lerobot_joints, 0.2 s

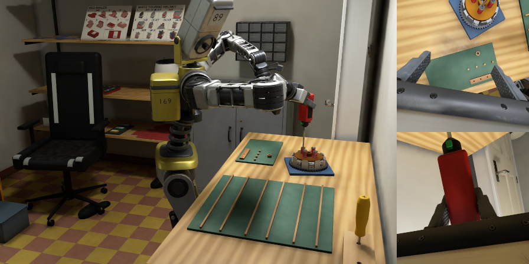R joints 103 55 -100 130 -137 49 67, 486 -91 258, 75 44 -49, -51 86 0, 42. L joints 125 43 -113 125 -80 54 -153, 392 74 224, 27 -35 -90, -79 -61 0, 110. Torso joints 468. Base. Camera -70 -1602 640, 8 95 -30, 100 -9 -1
{"right_j1.pos": 102.7, "right_j2.pos": 54.7, "right_j3.pos": -99.6, "right_j4.pos": 129.9, "right_j5.pos": -137.3, "right_j6.pos": 48.9, "right_j7.pos": 66.9, "right_grip.pos": 38, "left_j1.pos": 124.7, "left_j2.pos": 43.5, "left_j3.pos": -113.4, "left_j4.pos": 125.1, "left_j5.pos": -80.2, "left_j6.pos": 54.2, "left_j7.pos": -153.0, "left_grip.pos": 100, "t1.pos": 467.6, "forward.pos": 0.0, "left.pos": 0.0, "turn_left.pos": 0.0}

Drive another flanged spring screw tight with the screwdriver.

{"right_j1.pos": 101.5, "right_j2.pos": 54.4, "right_j3.pos": -99.9, "right_j4.pos": 129.5, "right_j5.pos": -138.8, "right_j6.pos": 48.4, "right_j7.pos": 67.6, "right_grip.pos": 23, "left_j1.pos": 124.5, "left_j2.pos": 43.4, "left_j3.pos": -113.4, "left_j4.pos": 124.8, "left_j5.pos": -80.0, "left_j6.pos": 54.2, "left_j7.pos": -153.3, "left_grip.pos": 100, "t1.pos": 467.3, "forward.pos": 0.0, "left.pos": 0.0, "turn_left.pos": 0.0}
